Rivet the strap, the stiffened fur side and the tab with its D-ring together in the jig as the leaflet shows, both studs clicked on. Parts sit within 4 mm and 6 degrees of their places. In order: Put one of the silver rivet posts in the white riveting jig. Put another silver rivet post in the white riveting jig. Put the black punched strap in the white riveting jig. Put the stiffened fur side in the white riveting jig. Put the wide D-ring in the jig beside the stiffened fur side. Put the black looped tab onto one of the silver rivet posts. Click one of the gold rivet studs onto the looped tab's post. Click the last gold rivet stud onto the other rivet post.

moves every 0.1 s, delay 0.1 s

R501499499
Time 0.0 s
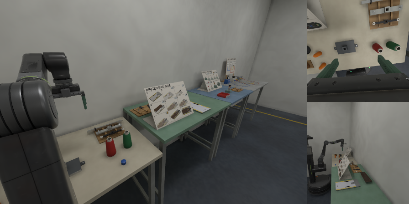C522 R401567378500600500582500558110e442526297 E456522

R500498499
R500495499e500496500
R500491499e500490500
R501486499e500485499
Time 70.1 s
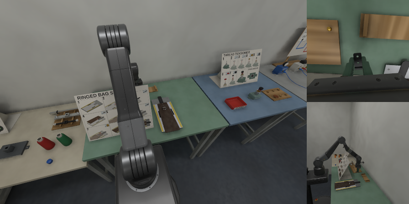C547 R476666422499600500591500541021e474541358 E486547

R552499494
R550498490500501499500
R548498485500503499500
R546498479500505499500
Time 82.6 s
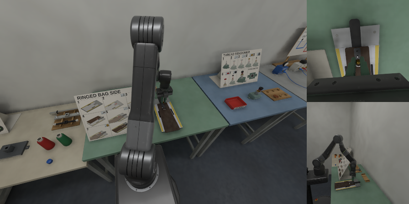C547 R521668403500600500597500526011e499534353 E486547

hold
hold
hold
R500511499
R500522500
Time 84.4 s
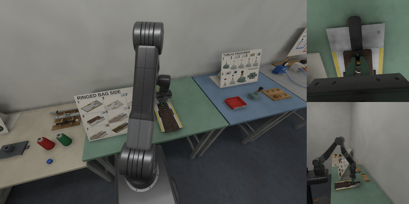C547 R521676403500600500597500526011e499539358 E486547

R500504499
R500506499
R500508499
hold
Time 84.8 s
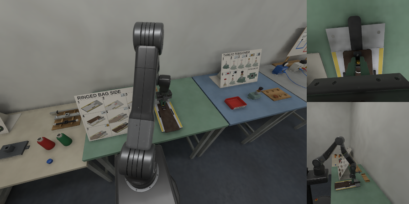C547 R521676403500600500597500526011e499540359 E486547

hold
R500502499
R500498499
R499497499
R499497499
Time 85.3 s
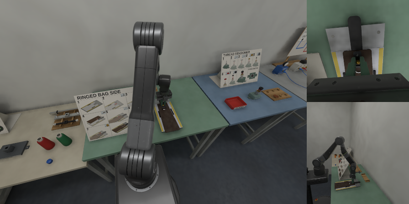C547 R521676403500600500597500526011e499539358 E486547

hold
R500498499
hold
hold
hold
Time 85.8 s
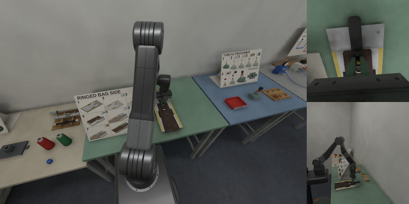C547 R521675403500600500597500526011e499539358 E486547

R499500499
R499501499500500500511
hold
R500500499
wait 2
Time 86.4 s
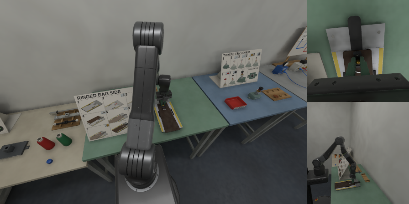C547 R521676403500600500597500526022e499539358 E486547

hold
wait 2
R498486500
R496474502
R486474509501499500500
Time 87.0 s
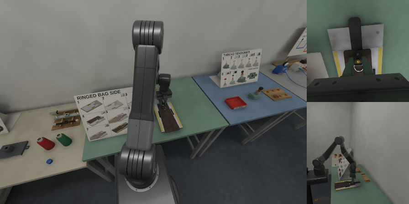C547 R520669404500600500597500526022e498536355 E486547

R476484518500498500500
R466493526500498500500
R461498530500498500500
R458499530500497500500
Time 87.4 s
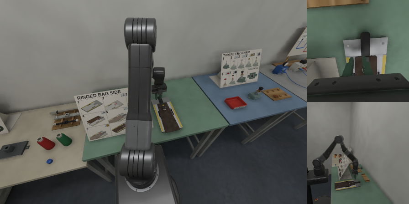C547 R505667415500600500596500529022e491537356 E486547

R457499529500497500503
R456499525
R455499522
R453499518
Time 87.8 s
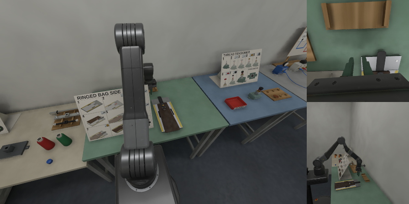C547 R486666426500600500595500531025e480541360 E486547

R451499516
R450499513500501500500
R449499510501502501500
R448499509501502501500
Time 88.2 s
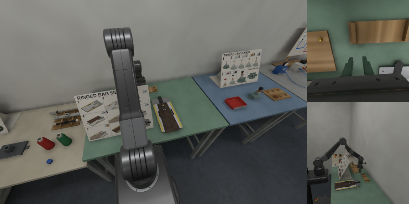C547 R464666431500600500596500529025e469545362 E486547

R449499509500502500500
R449499509500502500500
R452501508500502501500
R464506506
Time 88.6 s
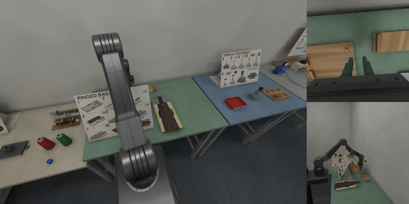C547 R443667435500600500596500526025e458550362 E486547

R478512503500501500500
R490509501
hold
hold
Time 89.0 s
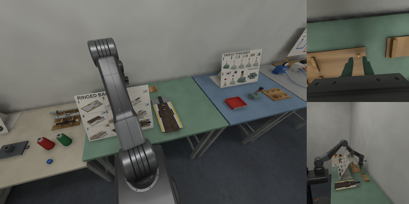C547 R439670435500600500597500526025e454554363 E486547

hold
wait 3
R502500499
hold
hold
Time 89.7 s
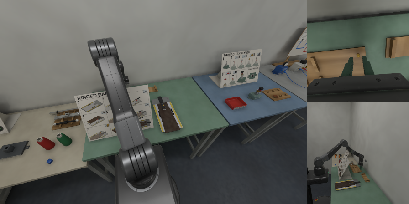C547 R440670435500600500597500526025e454554364 E486547

R501499500
hold
hold
R500510499
R500521499
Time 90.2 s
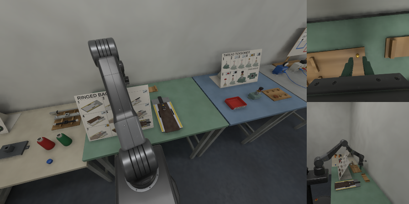C547 R440673435500600500597500526025e454555364 E486547

R500522499
R500515500
R500507499
hold
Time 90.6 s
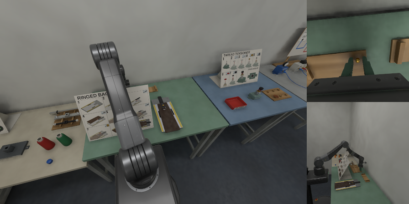C547 R440679435500600500597500526025e453559367 E486547

hold
R501499499500500500475
hold
hold
hold
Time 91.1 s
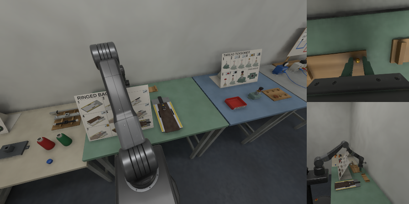C547 R440679435500600500597500526011e453559367 E486547

hold
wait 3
R501484500
R502471499
R510468497
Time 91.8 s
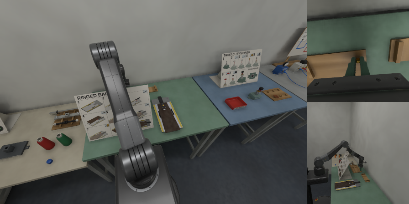C547 R440671435500600500597500526011e454556365 E486547

R519476494500499500500
R533486492
R545494490500498500500
R552498489
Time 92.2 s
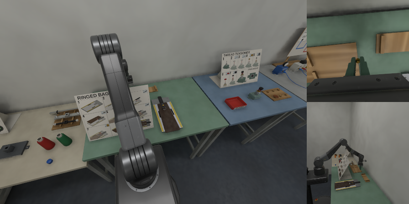C547 R453666433500600500596500528011e462548362 E486547

R552498488500498500500
R552498487500498500500
R552498487500498500500
R551498486
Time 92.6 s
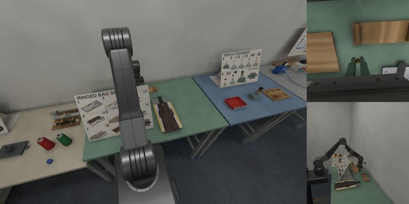C547 R475666428499600500595501530011e474543361 E486547

R550498485500499499500
R549498482
R548497479
R547496476500501500500
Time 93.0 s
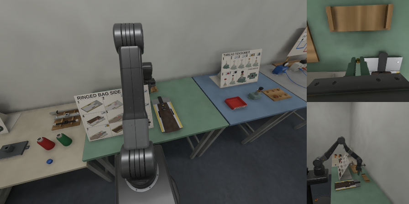C547 R496665421500600500595500531011e485539358 E486547

R545497473500503500500
R543497471500503500500
R540498472500503499500
R531504478500503499500
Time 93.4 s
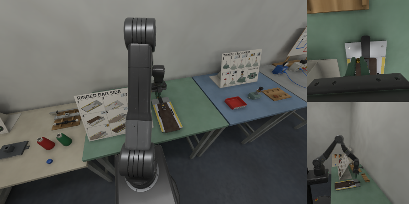C547 R515664410499600501596500527011e495535354 E486547

R519510486
R508508493
R502503497
hold
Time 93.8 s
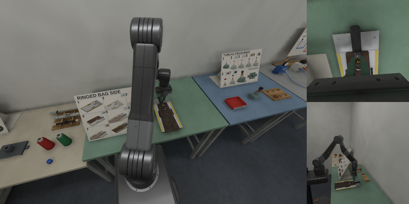C547 R521667406500600500597500526011e498535354 E486547

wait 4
R498499499
hold
hold
hold
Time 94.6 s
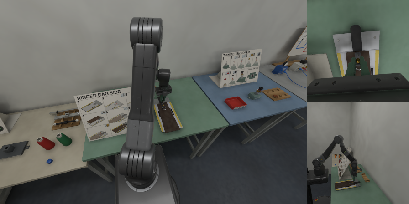C547 R520667407500600500597500526011e498535354 E486547

R500512499
R500523499
R500521499
R499512499
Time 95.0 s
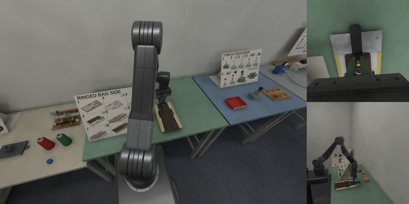C547 R520675406500600500597500526011e498540358 E486547

hold
hold
hold
R500500499
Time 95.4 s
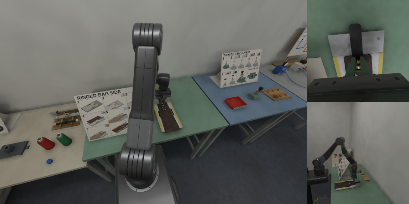C547 R520676407500600500597500526011e498540359 E486547

hold
hold
R500502499
R500504499
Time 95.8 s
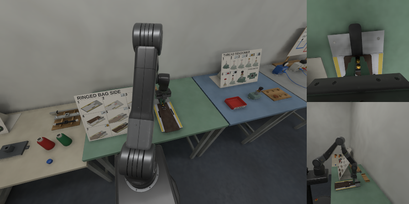C547 R520676407500600500597500526011e499540360 E486547

R500506499
R499508499
hold
R499506499
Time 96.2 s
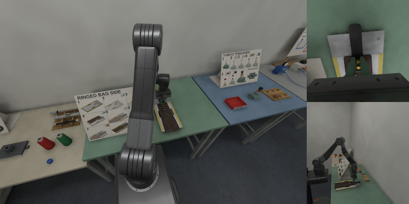C547 R520676407500600500597500526011e499541360 E486547

R500502499
R500497499
R500496499
hold
hold
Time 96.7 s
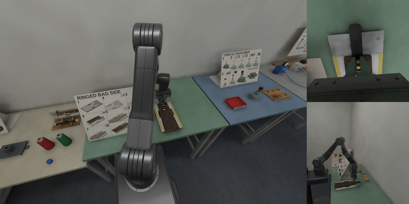C547 R520675407500600500597500526011e499540359 E486547

hold
R499500499
R499501499500500500511
hold
hold
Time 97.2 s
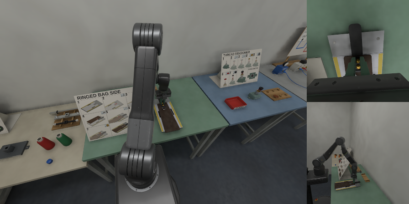C547 R520676407500600500597500526011e498540359 E486547

hold
hold
hold
R500489498500500500506
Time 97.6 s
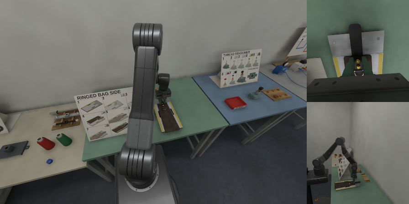C547 R520676407500600500597500526022e498540359 E486547

R500478498500500500540
R499468498500500500537
R499463499500500500540
R499460500500500500540
